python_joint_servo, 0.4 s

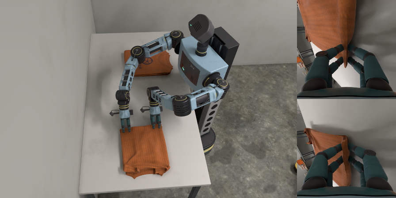R joints 80 12 -97 62 -75 41 -32, 595 80 26, 20 61 -77, -24 -73 -64, 3, tips 18 -12 131, 19 8 131, -19 8 131, -19 -11 132. L joints 101 11 -123 106 -98 96 -15, 413 139 26, 20 61 -77, -24 -73 -64, 3, tips 19 8 131, 19 -11 132, -19 -11 132, -19 9 131. Torso joints 631. Base. Camera 909 906 1492, -30 -53 -79, -89 46 3
right.servo_j([1.388, 0.209, -1.689, 1.076, -1.307, 0.718, -0.555])
right.gripper.move(0.003)
right.move_thumb(0.018, -0.012, 0.131)
right.move_index(0.019, 0.008, 0.131)
right.move_middle(-0.019, 0.008, 0.131)
right.move_ring(-0.019, -0.011, 0.132)
left.servo_j([1.760, 0.188, -2.139, 1.842, -1.713, 1.683, -0.260])
left.gripper.move(0.003)
left.move_thumb(0.019, 0.008, 0.131)
left.move_index(0.019, -0.011, 0.132)
left.move_middle(-0.019, -0.011, 0.132)
left.move_ring(-0.019, 0.009, 0.131)
torso.move(0.631)
base.move(0.000, 0.000, 0.000)

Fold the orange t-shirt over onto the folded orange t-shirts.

right.servo_j([1.451, 0.213, -1.692, 1.108, -1.311, 0.774, -0.496])
right.gripper.move(0.000)
right.move_thumb(0.018, 0.017, 0.114)
right.move_index(0.019, -0.032, 0.100)
right.move_middle(-0.019, -0.029, 0.102)
right.move_ring(-0.019, 0.030, 0.101)
left.servo_j([1.816, 0.241, -2.092, 1.894, -1.674, 1.696, -0.285])
left.gripper.move(0.000)
left.move_thumb(0.019, -0.020, 0.113)
left.move_index(0.019, 0.031, 0.100)
left.move_middle(-0.019, 0.029, 0.101)
left.move_ring(-0.019, -0.030, 0.101)
